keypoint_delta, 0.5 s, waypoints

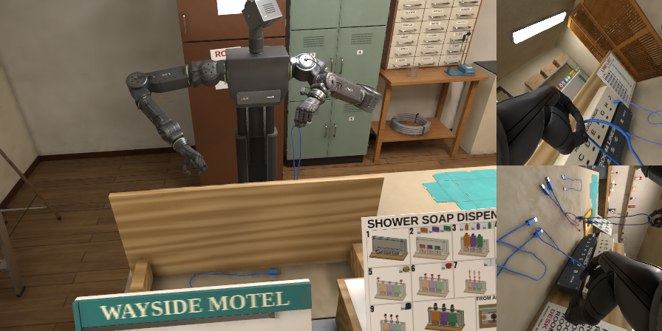R -239 808 1195, -2 68 -73, 100 0 -3, 16, tips 14 19 91, 14 59 92, 5 37 62, -8 33 55, -18 32 50. L 158 615 1187, -25 90 -35, 53 43 73, 0, tips 14 -34 92, 16 -43 92, 6 -38 52, -8 -37 47, -19 -35 43. Base. Camera 1019, -2 54 84, 100 4 0

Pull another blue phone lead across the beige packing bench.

R500500500495500500504500500t500500500i499500500m500500500l500500499 L500500500t503488492i503511492r500501500l500500500 B500500500
